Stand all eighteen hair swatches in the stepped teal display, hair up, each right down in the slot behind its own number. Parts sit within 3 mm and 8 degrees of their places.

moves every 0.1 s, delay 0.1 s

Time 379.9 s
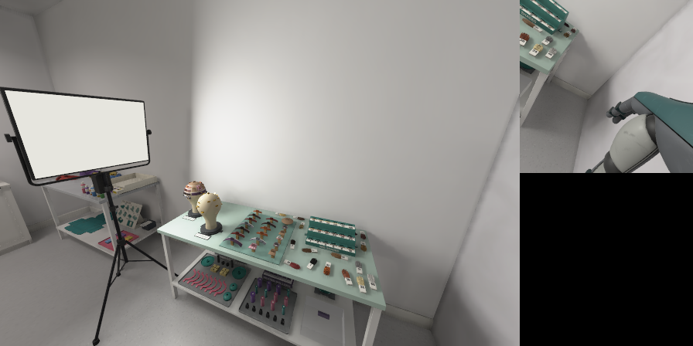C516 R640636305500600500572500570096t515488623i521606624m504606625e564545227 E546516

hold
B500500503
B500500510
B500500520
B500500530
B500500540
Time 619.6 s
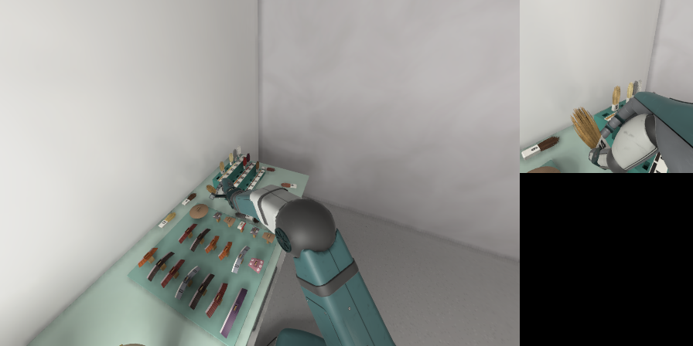C539 R452647400433569526516478596010t516529624i515563625m507545565e521570297 E526539

R498502547496512523500
R497501548496511522500m500500499
R497501547497509520500t501510498
R498501542498507516500
R499500535499505511500
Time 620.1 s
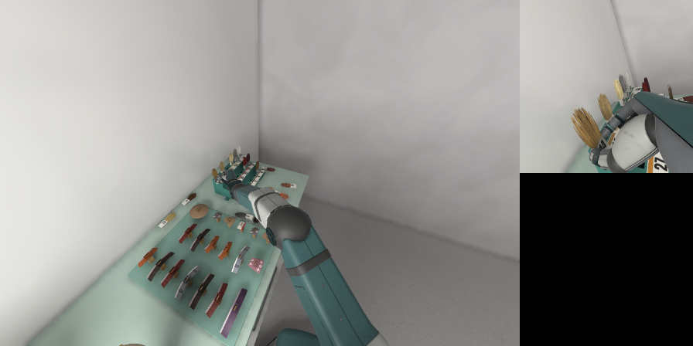C539 R449647425417542537539497592010t515529624i515563625m507545563e518592309 E526539

R500499521500503506500
R501500508
Rt501508498i501492498
Rt501505499i501495499
Rt501504499i501496499m500500502
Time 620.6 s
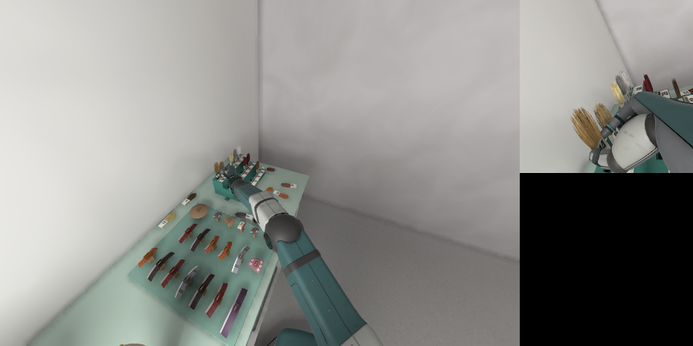C539 R449647433415536540542500591010t515529624i515563625m507545563e518600311 E526539

R500501498t500504499
R499503497m500499503
R499505498
R500506499
R500506500
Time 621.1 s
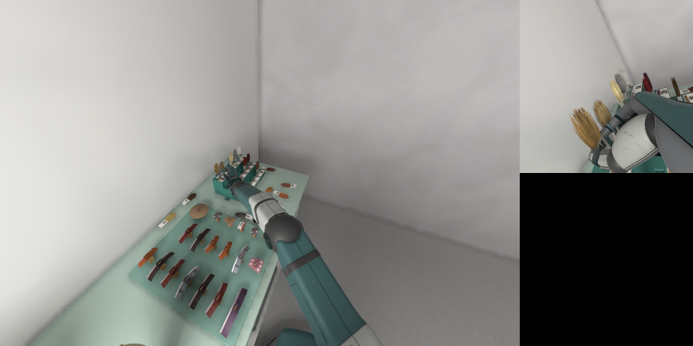C539 R449649432415536539542500591010t515529624i516564625m507544566e518600311 E526539

R500505500
R500503500
hold
hold
R500502500
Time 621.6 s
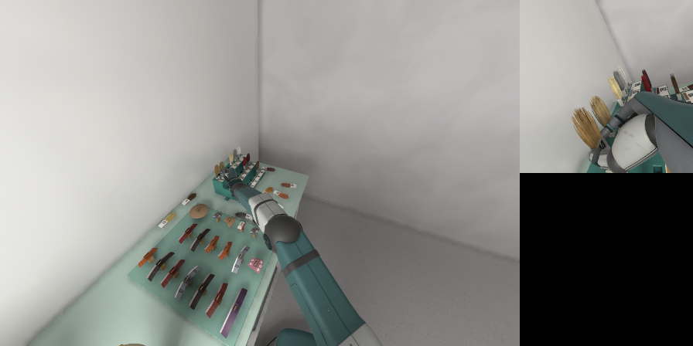C539 R449650432415536539542500591010t515528624i516564625m507544566e518601312 E526539

R500504500
R500506500
R500506500t500503499i500497499
Rt500501500i500499500
R500501500499500500500t500499500i500501500
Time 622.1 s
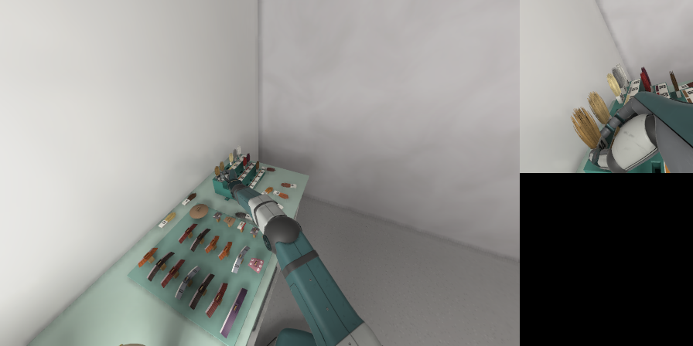C539 R448653432415536539542500591011t515528624i515564625m507544566e518603312 E526539

Rt500497500i500503500
R500500500500500500500t500495500i500505500
hold
Rt500498500i500503500m500500504
Rm500500506
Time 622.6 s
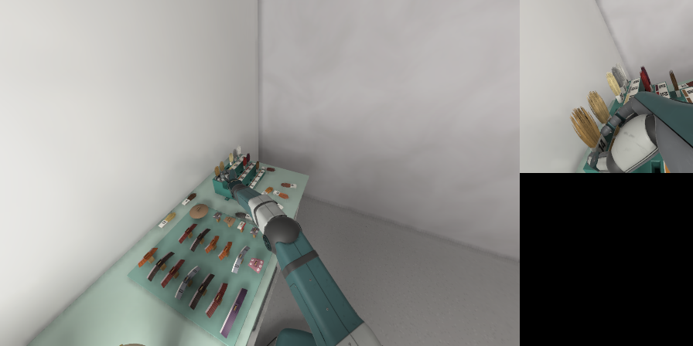C539 R448653432415536539542501591018t515523624i515569626m507544567e518603312 E526539

R502500499m499500506
R507498496
R513496494500501500500
R515495493500501500500m500500501
R514496493500501500500m500500501
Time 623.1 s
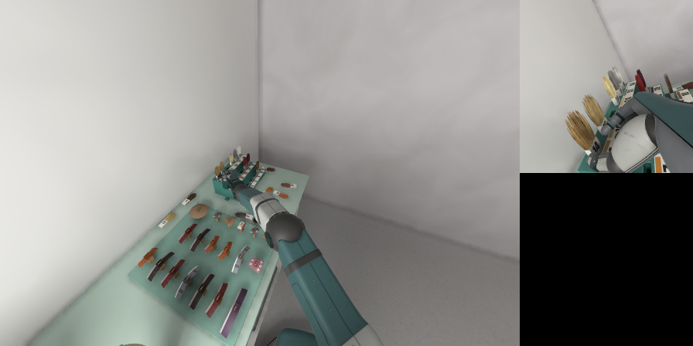C539 R453652430416536540543500590019t515523624i516570625m506544573e519596311 E526539

R509497495500501500500m500500501
hold
hold
hold
R510503500501499493500i500501500
R521506500503498486500
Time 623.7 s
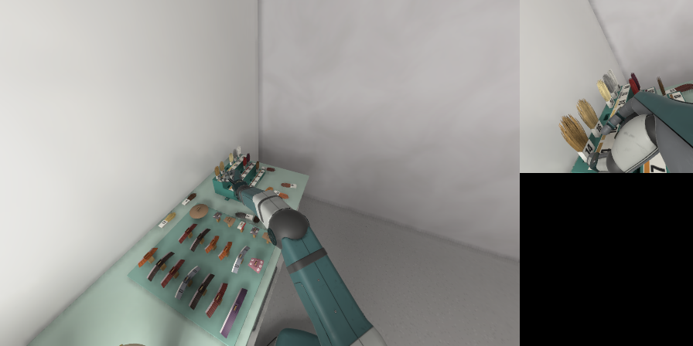C539 R456651429417537541544500590019t515523624i516570625m506543574e521593311 E526539

R525507499504497481500
R524508499504495478500
R524507499504494475500
R523507499503493474500
R521506499503492474500
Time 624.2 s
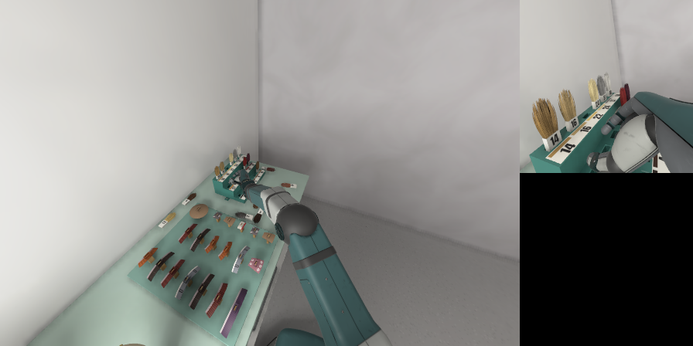C539 R469656428434564538532478592019t515523624i516571626m506543574e526587310 E526539

R520506500503491474500
R519506500503490474500
R518506500503489475500
R518507500502489475500
R518507499502488476500
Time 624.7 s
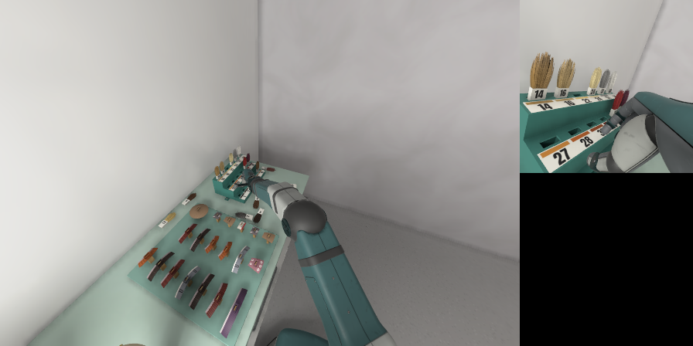C539 R481661428464587533500464593019t515523624i516571626m506543574e529585311 E526539

R518507499502487476500
R518507499501487476500
R519508499501486476500
R520509499501486476500
R520509499501485477500
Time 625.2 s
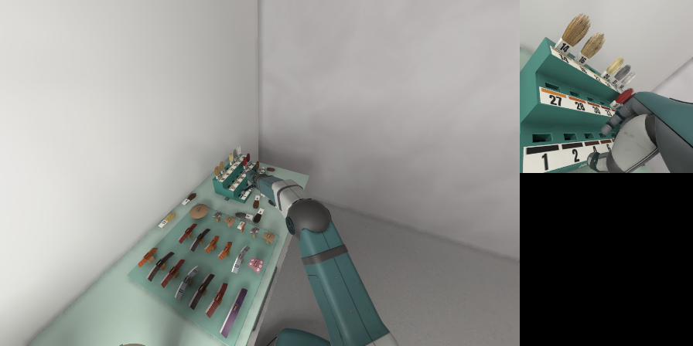C539 R492666427499595531462471588019t515523624i516571626m506543574e532585311 E526539

R521510499500485477500
R523510499500485478500
R525511499500486480500
R526512498499488483500
R524511498499491486500
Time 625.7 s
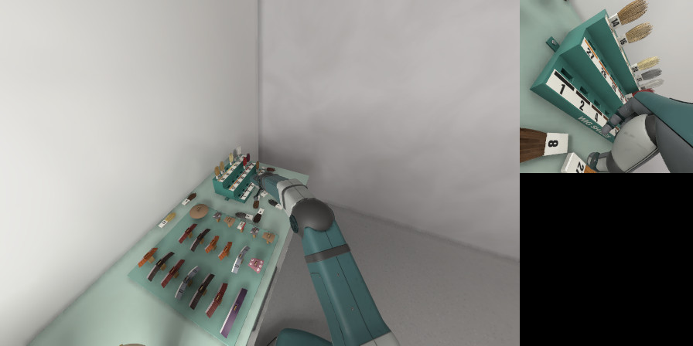C539 R506671427527590535432492573019t515523624i516571626m506543574e535587313 E526539

R515507499500494492500
R506502500500498497500
hold
hold
R500503500
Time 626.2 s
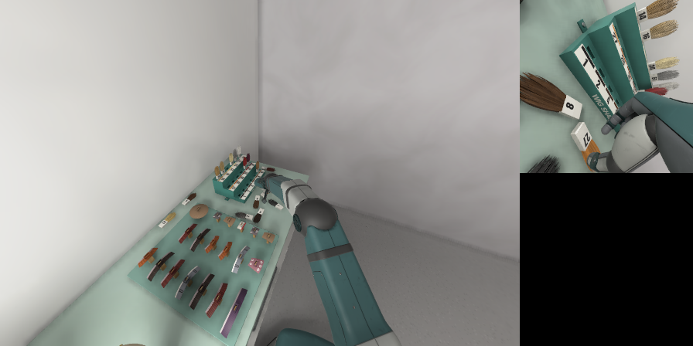C539 R511673426534587537426500568019t515523624i516571626m506543574e536587313 E526539

R500508500
R499511500
R499511500
R500510499
R500509499t500505500i500495500
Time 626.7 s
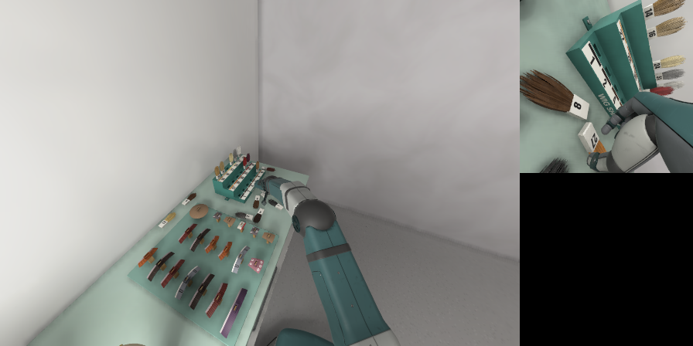C539 R511678426534587536426500568019t515523624i516571626m506543574e535590314 E526539

R500505500
Ri500495500
Rt500504500i500494500
Rt500504500i500494500
Rt500504500i500493499
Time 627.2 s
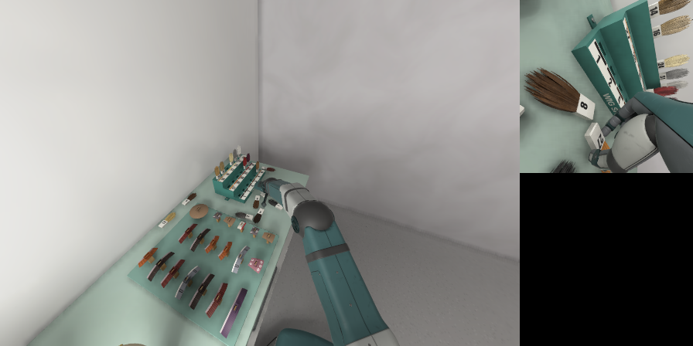C539 R511680426534587537426500568011t515529624i515566626m506543574e535590315 E526539

Rt500501499i500495498
Rt500501499m500500498
R501500500i501497499
R501495500m500500497
R501489498
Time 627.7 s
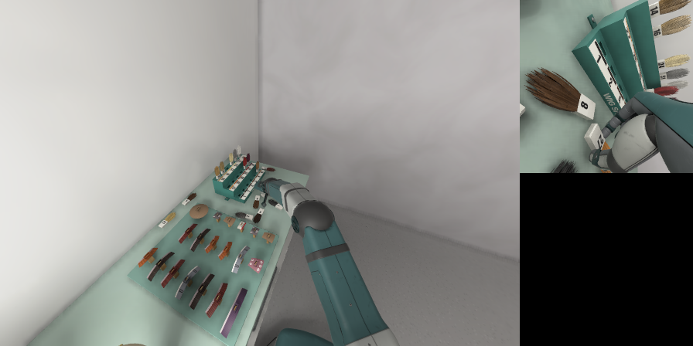C539 R511680426534587536426500568011t515528624i515564625m506544572e535590314 E526539

R502487489
R504489478
R508493465
R511497454500499500500
R512499449
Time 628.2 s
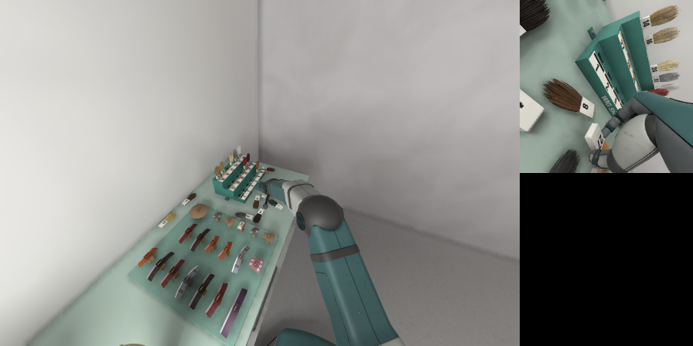C539 R513675414534587537426500568011t515528624i516564625m506544571e537574307 E526539

R512500448
R512500449
R512500450
R512502453t502503500i500498500
R510505459
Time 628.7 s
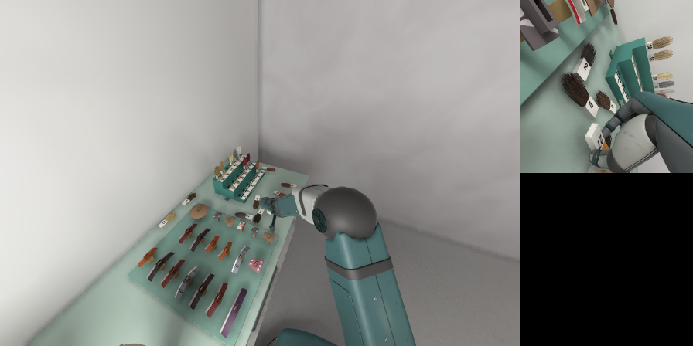C539 R519675387533586538426499567011t515528624i516564625m506544571e540559294 E526539

R506510476
R503514493499501500500
R502511501495506505500
R501504503490513510500
R501499503489517512500
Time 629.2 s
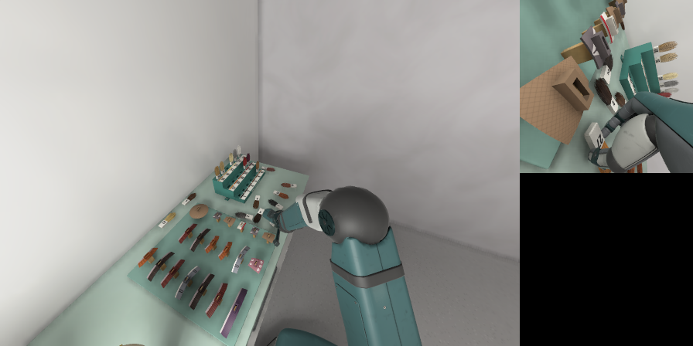C539 R521679378531590531430499572011t516528624i516564626m506544571e540559294 E526539

R502499503489518513500
R502500502491519513500
R502500502493520513500
R502500502494520513500
R503500502494520514500t500502499
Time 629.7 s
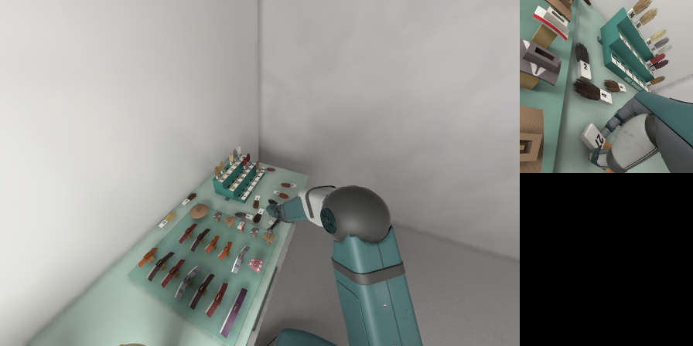C539 R522679379514599506460500592011t516528624i516564626m506544571e542559295 E526539

R503500501496520514500
R503500501497520514500
R503500500498520514500
R504500500499520515500
R504500499500520515500
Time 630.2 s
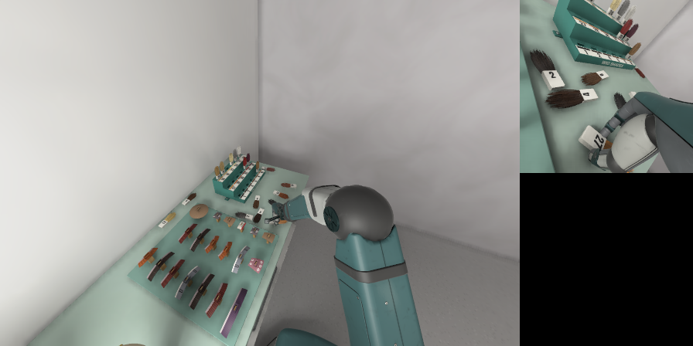C539 R522680379488599500497500600011t516528624i516564626m506544571e543559295 E526539

R503500499501520515500
R503501499503519516500
R503501499505518516500
R503502498505518517500
R503502497506517517500
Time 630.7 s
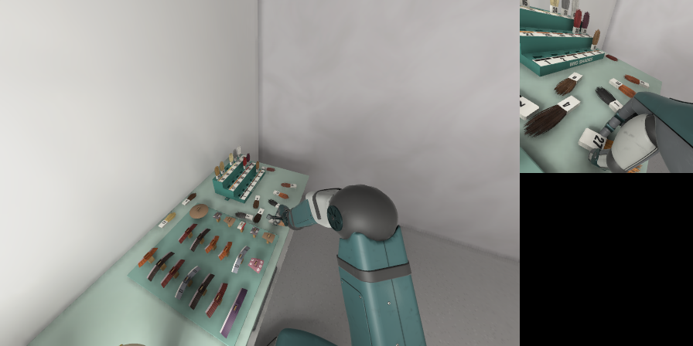C539 R522680379461591514533500595011t516528624i516564626m506544571e545560296 E526539

R503502497508515517500
R502502497510514518500
R502503497511513518500
R502503497511511517500
R502503497510508515500t499503500
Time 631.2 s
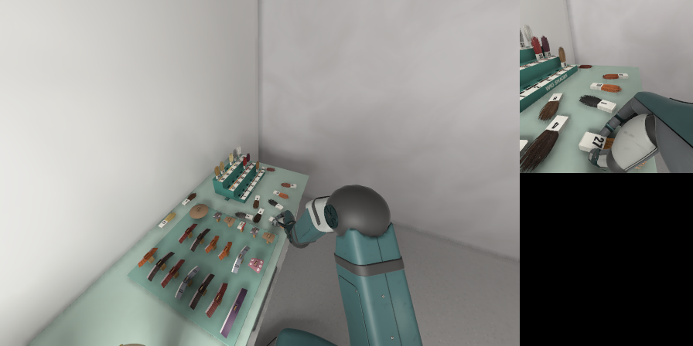C539 R523680378441570541557500582011t516528624i516564626m506544571e544564300 E526539

R501502498509506512500t499502500
R501501499505503507500t500501500i500499500
R500501500502501503500t501499500i500501500
R500500500t501497500i500503500
Rt500495500i500505500
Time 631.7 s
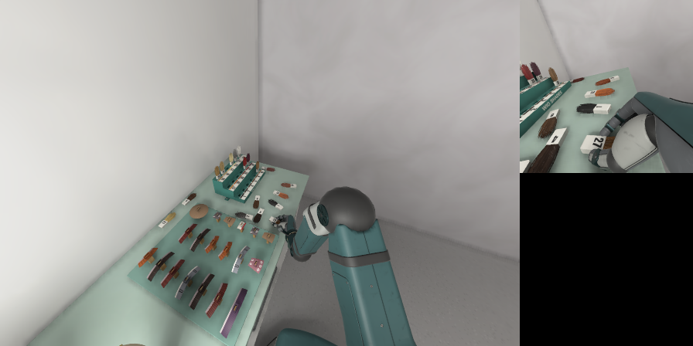C539 R523680378435555552563500578012t516527624i516565626m506544571e544568304 E526539

Rt500493500i500508500m500500502
Rt500496500
Rt500498500m500500502
Ri499500499m500500502
hold
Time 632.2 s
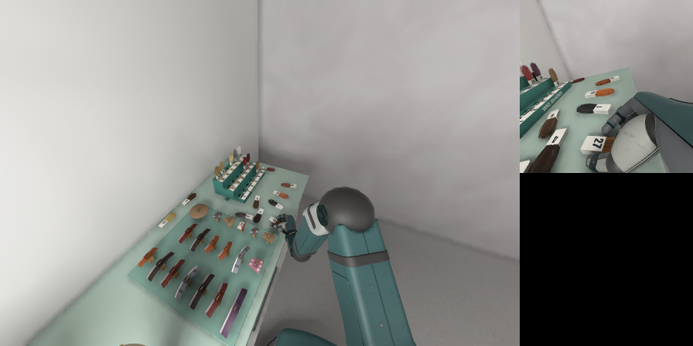C539 R523680378435556552563500578022t516521624i515572625m506543574e544568304 E526539

R500499500
R500494500
R500488500
R501485500
R501486500
R500491500
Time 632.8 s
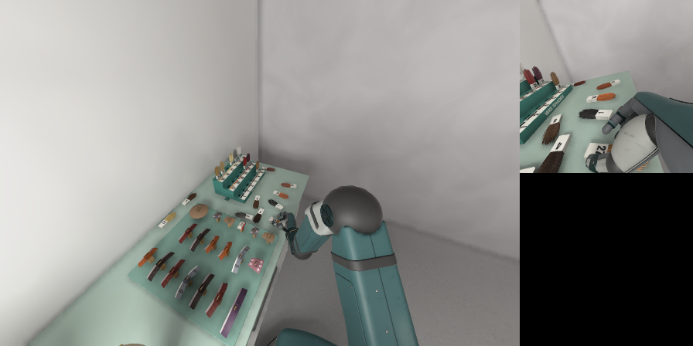C539 R523674378435556552563500578022t516521624i515572625m506543574e545564300 E526539

hold
hold
hold
B504500500
B516500502
R501500501 B529500504
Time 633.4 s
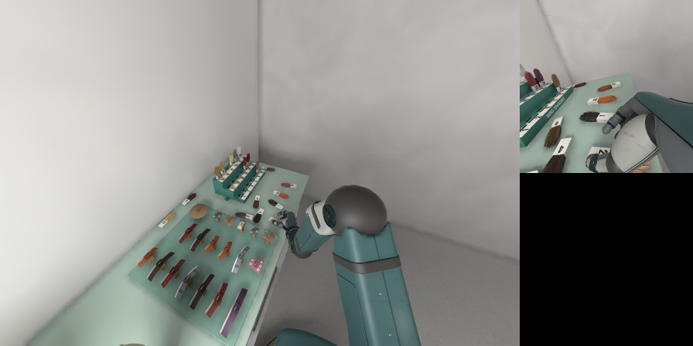C539 R523673378435556552563500578022t516521624i515572625m506543574e545563301 E526539

R501501502 B536500505
B531500505
B517500503
hold
hold
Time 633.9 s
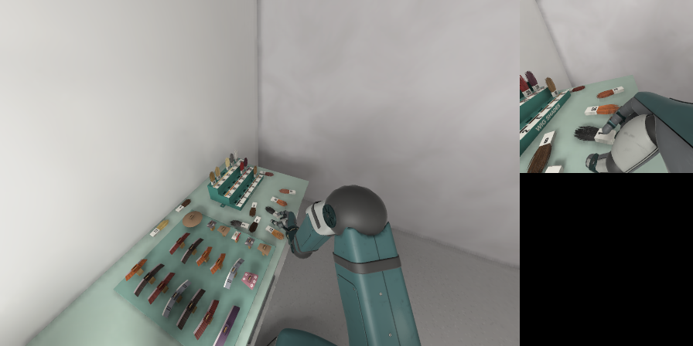C539 R523674378435556552563501578022t516521624i515572625m506543574e544563299 E526539

hold
hold
hold
R497498495497497494500
R494497492493493488500
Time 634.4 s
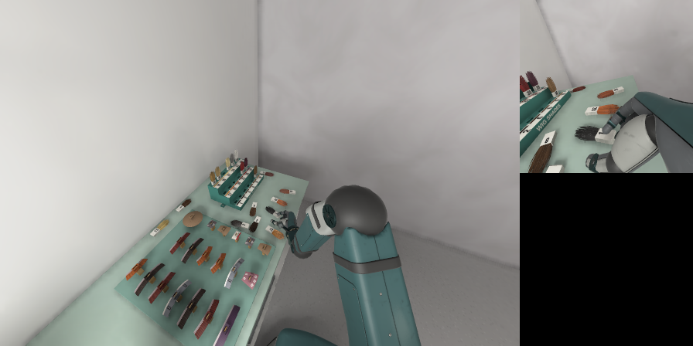C539 R523674378436557551562500578022t516521624i515572625m506543574e545562298 E526539

R492495490491489483500
R491495491489487481500
R491495491488485480500
R491496492487483480500
R491496493487482481500
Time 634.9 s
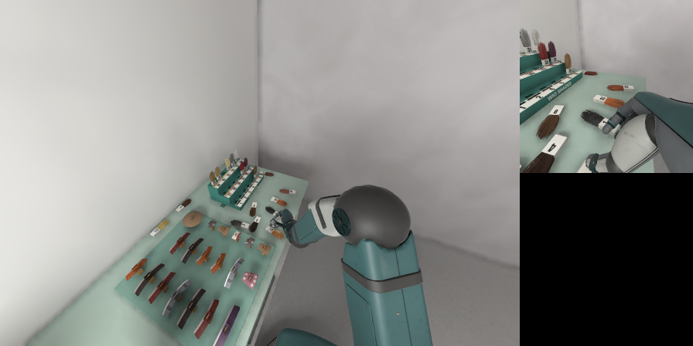C539 R519672372450583524542499591022t516521624i515572625m506543574e544553289 E526539

R491496493487481482500
R491497493487480482500
R491498493488479483500
R491498493488479485500
R490498492487478486500
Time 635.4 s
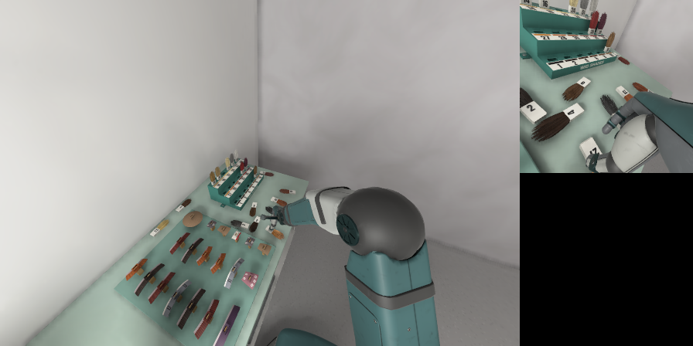C539 R516671367478597489508513599022t516521624i515572625m506543574e542552286 E526539

R490499491487478487500
R490499491488479489500
R490499490490481491500
R492499490492484493500
R495499494496491496500
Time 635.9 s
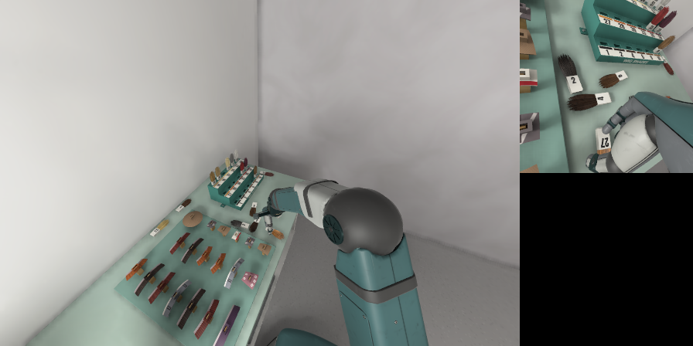C539 R512671361508594466476535591022t516521624i515572625m506543574e538555289 E526539

R498500498
hold
hold
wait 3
R499500500500500500500
hold
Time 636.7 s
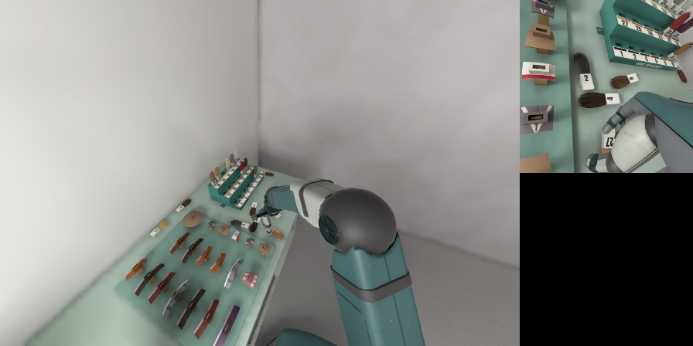C539 R511671360511593465472537588022t516521624i515572625m506543574e538555289 E526539

R500500500
hold
R500501500
R500505498
R500509497
R500513497
R501514498
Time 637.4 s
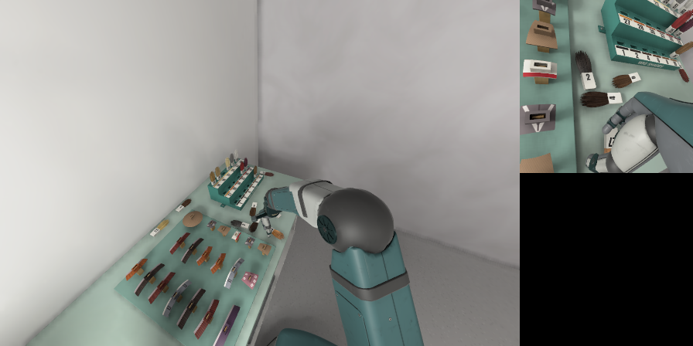C539 R511673359511593464472537588022t516521624i515572625m506543574e537556290 E526539

R505511506500501500500
R509506514500503500500
R513502519500504500500
R516501519500504500500
R519500518500505500500
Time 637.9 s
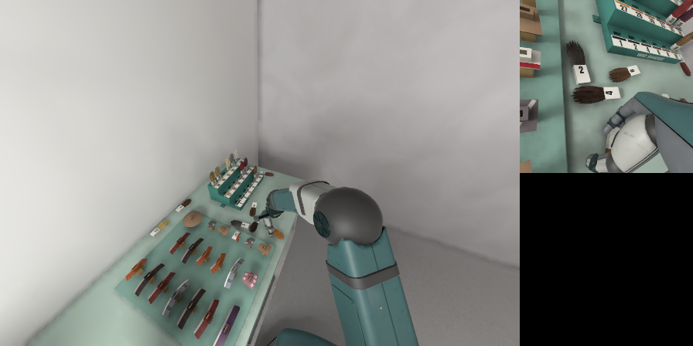C539 R515677365510593464476538589022t516521624i515572625m506543574e539560295 E526539

R522500515500505500500
R524500512500505500500
R524499509500505500500i500501501
R519494505500504500500
R511488502
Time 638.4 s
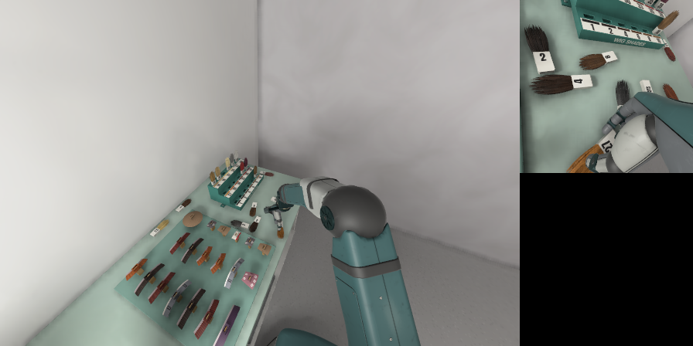C539 R526677371506593463484538591022t516521624i515573625m506543574e544561298 E526539

R504485500
R500485499
R499490500
R499496500
hold
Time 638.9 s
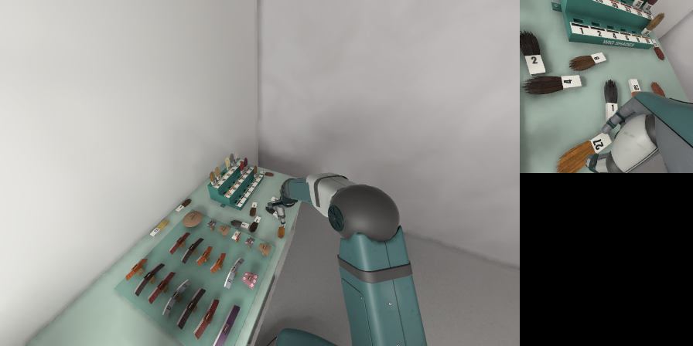C539 R528671372506593463485538591022t516521624i515573626m506543574e545559295 E526539

hold
R500501498505494499500t499495500i500504500
R501501497510488498500
R500501496513483497500
R500501496516481495500t500499500
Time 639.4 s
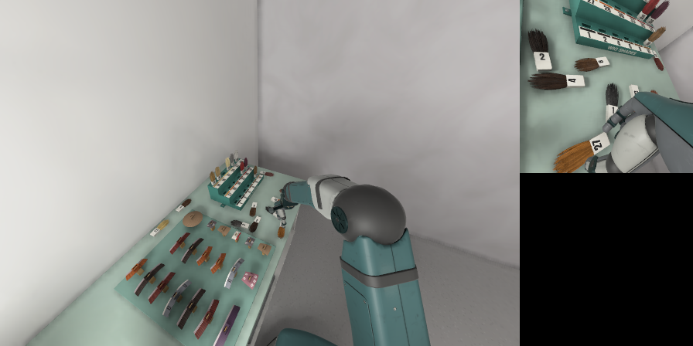C539 R528671371514596476471527592029t515517624i515577626m506544574e545556292 E526539

R500502495517479494500
R500502494518479492500
R501503495518481492500
R501503495517482491500
R501503496515485492500
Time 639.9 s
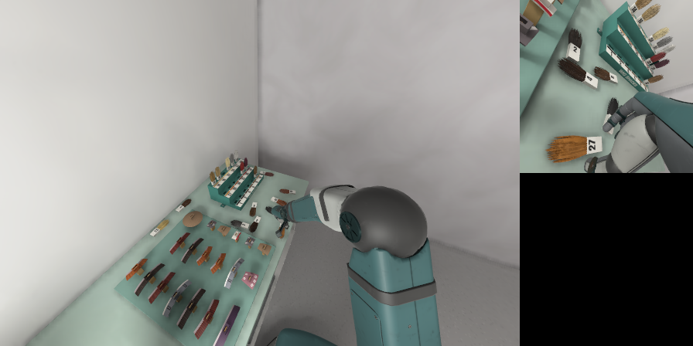C539 R529673370529594516441505580029t515516624i515577626m506544574e545552286 E526539

R501503496513489493500
R500502497507493496500
hold
R500500500500500500500
hold
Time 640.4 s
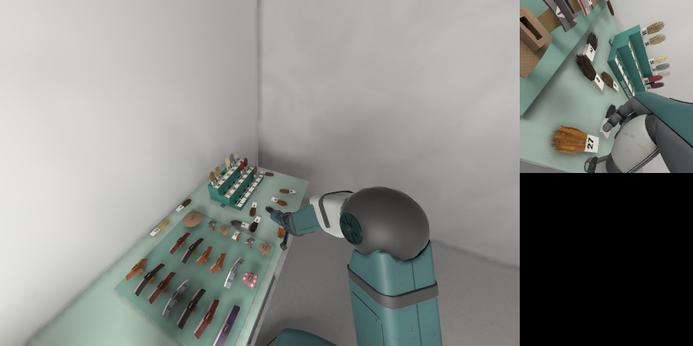C539 R529673370533589531432500574029t515516624i515577626m506544574e544552286 E526539

R500501500
R500504500500500500500
R500508501
R500511501
R500511501501500500500
R500511500
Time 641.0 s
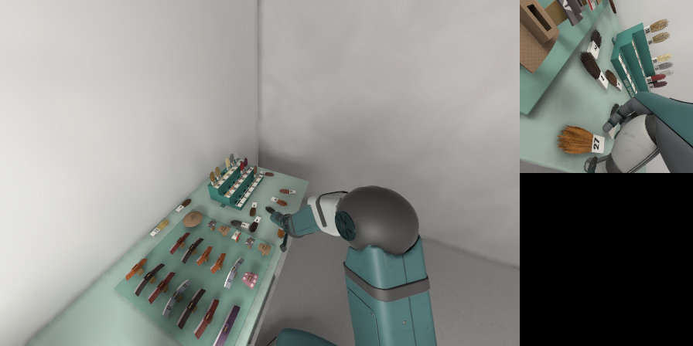C539 R529677370533589531432500573029t515516624i515577626m506544574e544554289 E526539

R500509500t500506500i500493500
R500505500
Rt500505500i500493500
Rt501505500i500492499
Ri500492499
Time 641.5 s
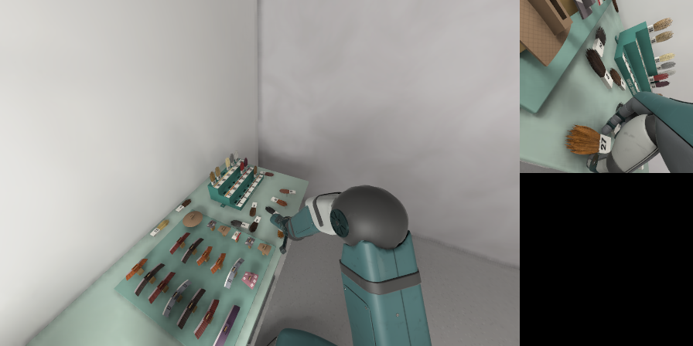C539 R529680370533589531432499573020t514522625i515570626m506543574e543555291 E526539

Rt501505500i501493500
Rt501505500i500495500
Rt501506500i500495500
Rt501502499i500498499
Ri500498499
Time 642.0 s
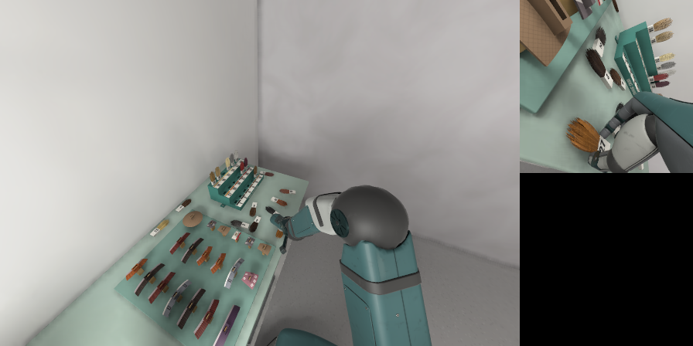C539 R529680370533589531432499573013t514525625i515563626m506544574e543555291 E526539

R500502500499501500500m500500499
R501501500497504503500t501502500
R501500501494509506500
R501500502492513509500
R502500502492515511500
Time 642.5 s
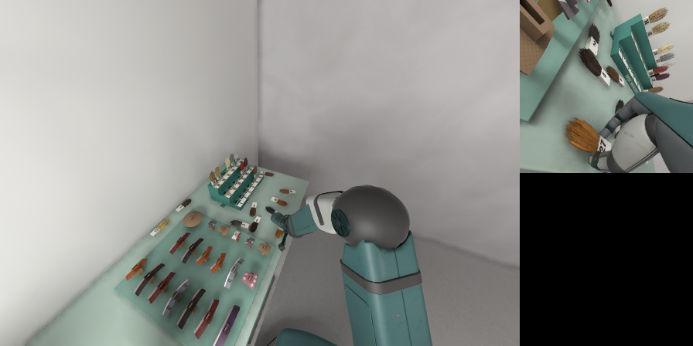C539 R529680370528594521441500581013t514525624i515563625m506544573e544555291 E526539

R502500502493517512500
R502500502493517512500
R502500501495515510500
R502500501496512508500m500500499
R502501500498507505500t500501500i500499500
